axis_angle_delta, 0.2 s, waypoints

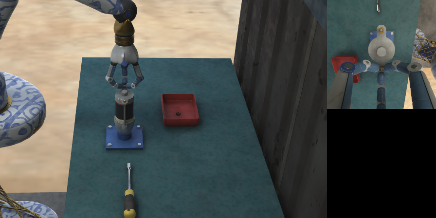R 477 166 179, 5 -10 -99, -99 9 -6, 13, tips 0 -14 132, 12 7 133, -13 7 132. Base. Camera 1089 -1169 1113, -28 77 -57, 93 36 4

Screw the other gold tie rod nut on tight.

position: 0.0 -0.1 0.0; rotation: -0.06 0.10 0.99 27.2; gripper: 1.3; thumb: 0.0 0.0 0.0; index: 0.0 0.0 0.0; middle: 0.0 0.1 0.0
base: 0.0 0.0 0.0
